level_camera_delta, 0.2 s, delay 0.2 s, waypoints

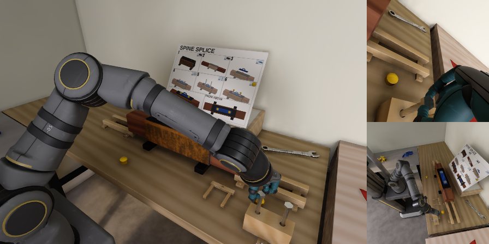R 185 413 362, 0 100 0, 90 0 44, 5, tips 15 26 90, 15 50 91, 5 37 56. Base. Camera 1348, -1 48 88, 100 2 0

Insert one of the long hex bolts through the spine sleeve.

R500469500500500500495t501506497i501493497m500500498 B500500500
